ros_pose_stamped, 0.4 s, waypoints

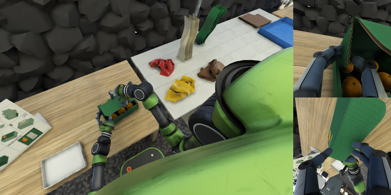R 474 -44 1031, 28 35 -89, -69 -57 -44, 50, tips 0 -34 145, 12 33 147, -12 33 147. L 506 78 925, 100 -3 -8, -2 -100 10, 0, tips 0 9 141, 12 -5 147, -12 -9 143. Base. Head -29 60. Camera 89 -31 1669, 44 -24 -87, -48 -88 0
right_pose: {position: {x: 0.4736, y: -0.0441, z: 1.0310}, orientation: {x: -0.884, y: 0.406, z: -0.057, w: 0.225}}
right_gripper: {position: 0.0496}
right_thumb: {thumb_x: 0.0000, thumb_y: -0.0336, thumb_z: 0.1452}
right_index: {index_x: 0.0115, index_y: 0.0330, index_z: 0.1466}
right_middle: {middle_x: -0.0115, middle_y: 0.0333, middle_z: 0.1468}
left_pose: {position: {x: 0.5056, y: 0.0781, z: 0.9245}, orientation: {x: 0.734, y: 0.027, z: 0.678, w: 0.042}}
left_gripper: {position: 0.0000}
left_thumb: {thumb_x: 0.0000, thumb_y: 0.0090, thumb_z: 0.1414}
left_index: {index_x: 0.0115, index_y: -0.0049, index_z: 0.1467}
left_middle: {middle_x: -0.0115, middle_y: -0.0085, middle_z: 0.1435}
base: {forward: 0.0000, left: 0.0000, turn_left: 0.000}
head: {pan: -0.500, tilt: 1.052}

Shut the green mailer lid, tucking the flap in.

right_pose: {position: {x: 0.4827, y: -0.0445, z: 1.0036}, orientation: {x: -0.871, y: 0.447, z: -0.053, w: 0.194}}
right_gripper: {position: 0.0498}
right_thumb: {thumb_x: 0.0000, thumb_y: -0.0334, thumb_z: 0.1454}
right_index: {index_x: 0.0115, index_y: 0.0329, index_z: 0.1467}
right_middle: {middle_x: -0.0115, middle_y: 0.0333, middle_z: 0.1460}
left_pose: {position: {x: 0.5059, y: 0.0779, z: 0.9229}, orientation: {x: 0.737, y: 0.024, z: 0.674, w: 0.042}}
left_gripper: {position: 0.0005}
left_thumb: {thumb_x: 0.0000, thumb_y: -0.0028, thumb_z: 0.1360}
left_index: {index_x: 0.0115, index_y: 0.0147, index_z: 0.1369}
left_middle: {middle_x: -0.0115, middle_y: -0.0055, middle_z: 0.1420}
base: {forward: -0.0001, left: -0.0002, turn_left: -0.001}
